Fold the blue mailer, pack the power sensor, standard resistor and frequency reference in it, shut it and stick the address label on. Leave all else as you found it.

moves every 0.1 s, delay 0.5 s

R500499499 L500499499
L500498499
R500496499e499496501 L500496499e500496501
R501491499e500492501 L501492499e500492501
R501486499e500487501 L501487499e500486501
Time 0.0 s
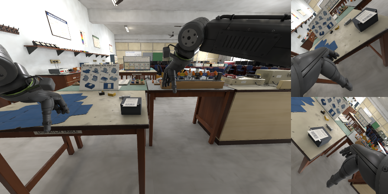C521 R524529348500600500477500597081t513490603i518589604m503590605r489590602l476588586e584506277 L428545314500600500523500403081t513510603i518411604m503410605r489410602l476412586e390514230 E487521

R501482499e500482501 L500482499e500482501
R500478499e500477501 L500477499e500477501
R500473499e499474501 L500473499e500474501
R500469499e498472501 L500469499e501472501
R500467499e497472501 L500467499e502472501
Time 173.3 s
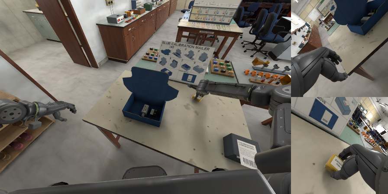C550 R597637364500600501571499570039t513510605i517561605m503561606r489560602l476589585e609556286 L403609308500600500456500410036t513485604i518436605m503436605r490435602l477434592e370548218 E496550

R455490450500493500500e507497489
R451495445500493500500e503498494
R448499443499492501500e498486502
R446500442499492501500e486471515
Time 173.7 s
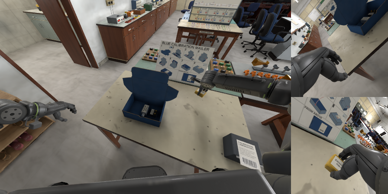C550 R592620359500600501570499571039t514510605i517561605m503561606r489560602l476589584e613549281 L403610308500600500456500410036t513485604i518436605m503436605r490435602l477434592e370548219 E496550

R445500445499492501500e472458528
R446500449499493500500e460455537
R444500462499493500500e447461544
R441500476499493500500e436467547
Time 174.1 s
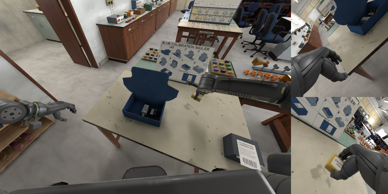C550 R578615344501600501565499576039t513510605i517561605m503561606r489560602l476589584e616547276 L403609308500600500456500410036t513485604i518436605m503436605r490435602l477434592e370548219 E496550

R436501495499493500500e425471546
R431502509499492500500e417475541
R428501519499492500500e417481532
R427501523499492500500e426492524
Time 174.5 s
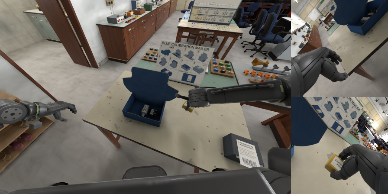C550 R559615326500600501557499582039t513510605i517561605m503561606r489560602l476589584e609536284 L403610308500600500456500410036t513485604i518436605m503436605r490435602l477434592e370548219 E496550

R427501525500492501500e435503518
R428501526500492501500e441510514
R428500527500492501500e444513511
R428500527500492501500e445516508
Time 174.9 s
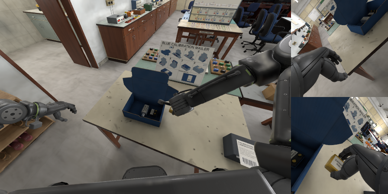C550 R538616322501600501550499586039t513510605i517561605m503561606r489560602l476589584e585526300 L403610308500600500456500410036t513485604i518436605m503436605r490435602l477434592e370548219 E496550

R427501526501492501500t498525495i500486497e446520505
R431501525501493501500e451525503
R452500517501495501500e468522502
Re485512501
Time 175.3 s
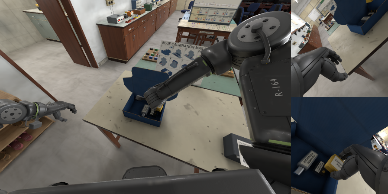C550 R513616331501600500542499591039t513510605i517561605m503561606r489560602l476589584e561524307 L403610308500600500456500410036t513485604i518436605m503436605r490435602l477434592e371548219 E496550

hold
hold
hold
hold
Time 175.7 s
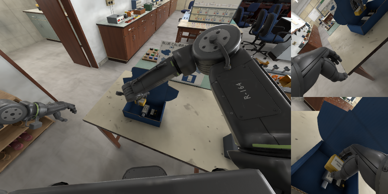C550 R488617340501600500534500594039t512510605i517561606m503561606r489560602l476589584e543531309 L403610308500600500456500410036t513485604i518436605m503436605r490435602l477434592e371548218 E496550

R500520500t501525495r501496499e499522504
R500542500e499540506
R501558500e500559507
R502559500e500560504
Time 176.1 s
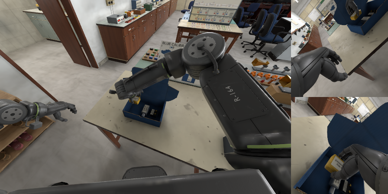C550 R482617342501600500532500595039t511510605i517561606m503561606r489561602l476589584e539534309 L403610308500600500456500410036t513485604i518436605m503436605r490435602l477434592e371548219 E496550

R502546499e500546501 Le499500501
R502529499
R501515499
R501511498e500516499
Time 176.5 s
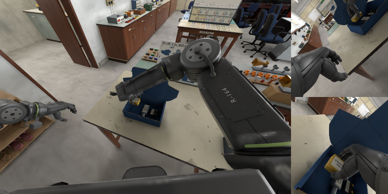C550 R482623342501600500532500595039t511510605i517561606m503561606r489561602l476589584e539539311 L403610308500600500456500410036t513485604i518436605m503436605r490435602l477434592e371548219 E496550

R501507499e503511499
hold
Rt502525495m500491497
hold
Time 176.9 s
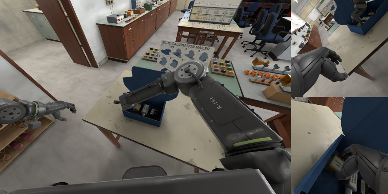C550 R482639342501600500532500595039t512510605i517561606m503561606r490561602l476589584e539555311 L403609308500600500456500410036t513485604i518436605m503436605r490435602l477434592e371548218 E496550

hold
R501499499
hold
hold
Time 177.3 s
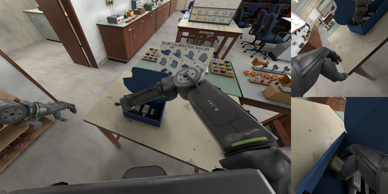C550 R482643343500600500532499595039t512510605i517561606m503561606r490560602l476589584e539560311 L403610308500600500456500410036t513485604i518436605m503436605r490435602l477434592e371548219 E496550

hold
R501499499
hold
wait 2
Ri500488497m501493498r500497499
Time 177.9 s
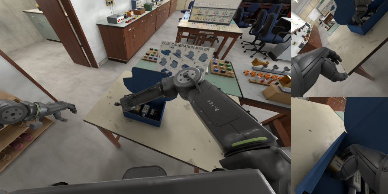C550 R482642342501600500532499595039t512509605i517560606m503560606r490560602l476589584e539559311 L403610308500600500456500410036t513485604i518436605m503436605r490435602l477434592e371548219 E496550

Rt501512499i500494499m500496499r500499500
Rt500499500i499500500m499500500r500501500
Ri500501500m500501500l500501499
Rt500499500i500502500m500502500r500502500l500502499
Rt500499500i500502500m500502500r500503500l500503498
Rt500497500i500503500m500503500r500504500l500504497
Rt500492500i500511500m500512500r500512500l500508494
Rt500490500i500515500m500515500r500514500l500508493
Rt500494500r500512500l499507493
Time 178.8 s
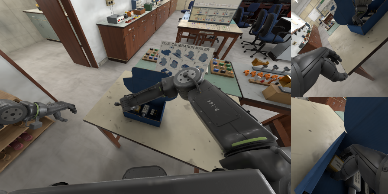C550 R482642342501600500532499595042t512507605i517562606m503561606r490561602l476590584e539559311 L403610308500600500456500410036t513485604i518436605m503436605r490435602l477434592e371548219 E496550

Rt500499500i500506499m501506499l500503497
Rt500503500l500501499
Rl500499501
R501487499l501497503
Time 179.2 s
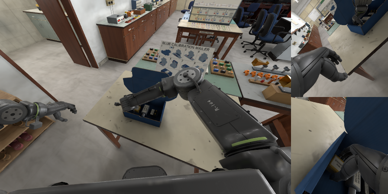C550 R482642342501600500532499595054t512502605i517569606m503569606r489569602l476597579e539559311 L403610308500600500456500410036t513485604i518436605m503436605r490435602l477434592e371548219 E496550

R501468499l500497503e502473502
R501450499l500496503e503453501
R501440499l500496503e501441498
R505440497500499500500l500496503e506444496
